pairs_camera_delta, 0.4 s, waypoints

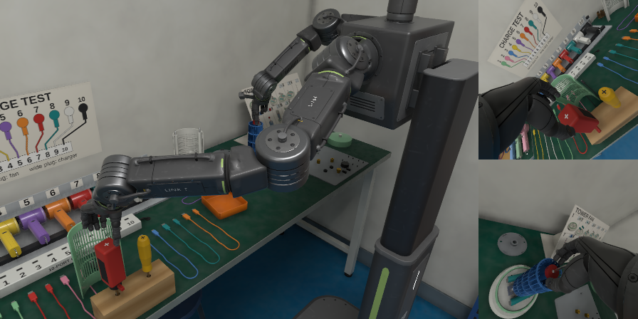R 66 -156 1456, -2 87 49, -5 -49 87, 33, tips 12 17 104, 20 62 105, 5 63 105, -9 34 55, -18 33 50. L -283 157 804, -8 91 42, 67 36 -65, 61, tips 13 -3 104, 18 -76 106, 4 -76 106, -10 -76 102, -23 -75 92. Base. Camera 1582, 2 -88 -48

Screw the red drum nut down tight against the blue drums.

R: position x=-2 y=+0 z=-1 rotation rx=+0.5 ry=-18.4 rz=-9.9 grip=+1 thumb thumb_x=+0 thumb_y=+0 thumb_z=+0 index index_x=+0 index_y=+0 index_z=+0 middle middle_x=+0 middle_y=+0 middle_z=+0 ring ring_x=+0 ring_y=+0 ring_z=+0 little little_x=+0 little_y=+0 little_z=+0 | L: position x=+0 y=+0 z=+0 thumb thumb_x=+1 thumb_y=+0 thumb_z=+0 index index_x=+1 index_y=+0 index_z=+0 middle middle_x=+0 middle_y=-1 middle_z=+0 ring ring_x=+0 ring_y=+0 ring_z=+0 little little_x=+0 little_y=-2 little_z=-1 | base forward=+0 left=+0 turn_left=+0.0
